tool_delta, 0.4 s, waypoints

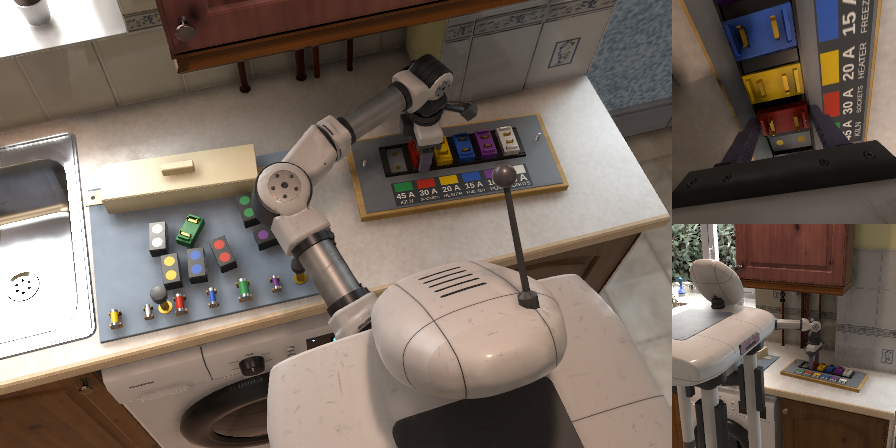R 159 1206 888, 1 100 0, 18 0 -98, 68. Base. Camera 1252, -1 86 51, 100 1 0

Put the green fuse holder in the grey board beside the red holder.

R500500489500500500508
